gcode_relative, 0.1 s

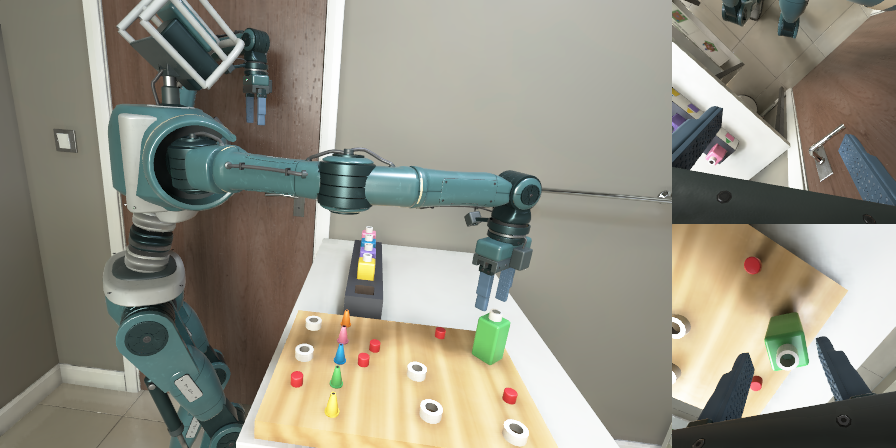R 526 -556 156, 0 0 -100, 98 18 0, 60. L 266 146 427, 0 0 -100, 0 100 0, 110. Base. Camera -46 -980 479, 45 84 -29, 89 -45 7

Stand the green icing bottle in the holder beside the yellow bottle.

T1 G91 G1 X-0.4 Y-1.4 Z0.4
